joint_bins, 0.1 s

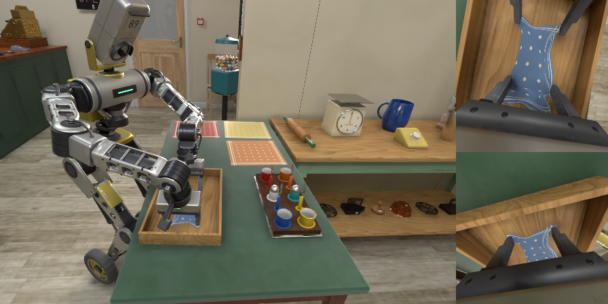R joints 86 32 -98 46 113 -85 -106, 558 -253 21, -15 29 -95, -89 -45 0, 77. L joints 64 -9 -64 63 54 -81 -1, 496 -147 22, 16 -32 -93, -89 -45 0, 78. Torso joints 288. Base. Camera 907 -696 543, -38 80 -46, 89 45 4

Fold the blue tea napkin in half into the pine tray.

128 128 128 128 128 128 128 184 128 128 128 128 128 128 128 180 128 128 128 128
